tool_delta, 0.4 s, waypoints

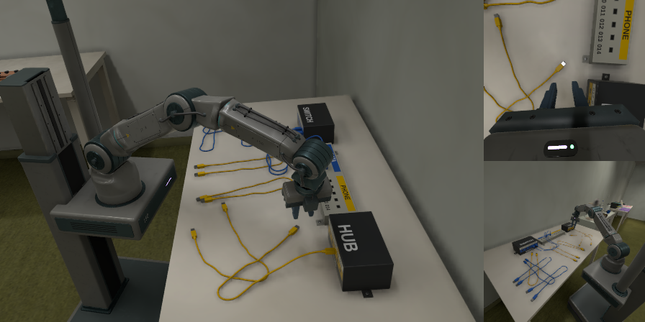R 101 705 836, -6 94 33, 99 0 16, 30. Base. Camera 816, -4 54 84, 100 8 0

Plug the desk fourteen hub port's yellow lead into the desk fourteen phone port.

R513491523476528547500 B500500500
